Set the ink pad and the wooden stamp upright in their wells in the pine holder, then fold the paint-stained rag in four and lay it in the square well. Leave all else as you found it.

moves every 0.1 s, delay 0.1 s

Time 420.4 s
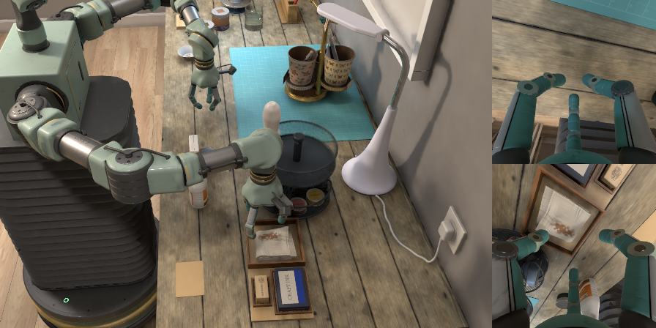C544 R505733451500600499400500493082t500451647i543524647m457524647e437673424 L465751589499600500574500432030t500523647i520488647m479488647e431679649

R456468497
R467475498
R478484499
R488491500
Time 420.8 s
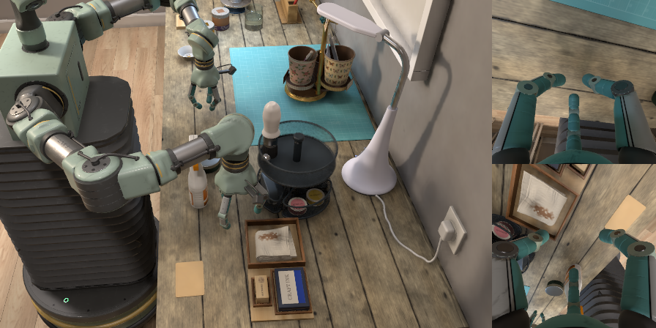C544 R492724450500600500400500493082t500451647i543524647m457524647e429669417 L465751589499600500574500432030t500523647i520488647m479488647e432679649

hold
hold
hold
hold
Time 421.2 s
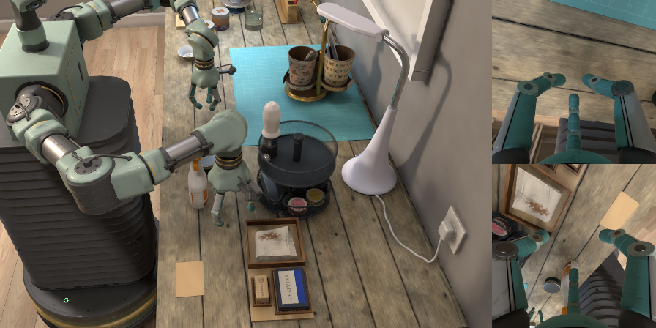C544 R490722450500600500400500493082t500451647i543524647m457524647e428669416 L465751589499600500574501432030t500523647i520488647m479488647e432679649

hold
R499498501
hold
hold
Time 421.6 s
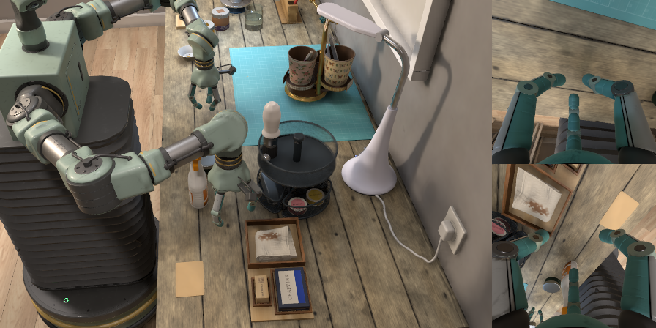C544 R490722450500600500400500493082t500451647i543524647m457524647e428669416 L465751589499600500574500432030t500523647i520488647m479488647e432679649

R499498501
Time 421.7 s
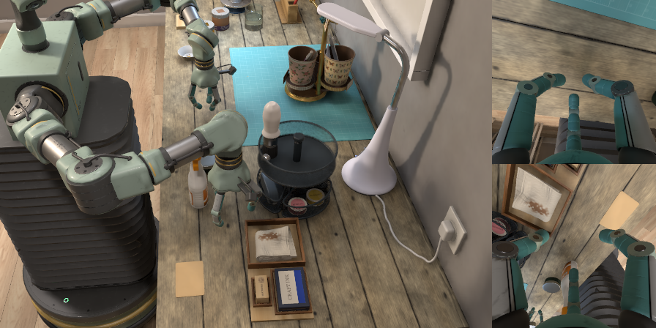C544 R490722450500600500400500493082t500451647i543524647m457524647e428669417 L465751589499600500574500432030t500523647i520488647m479488647e432679649

hold
hold
R499498501
done
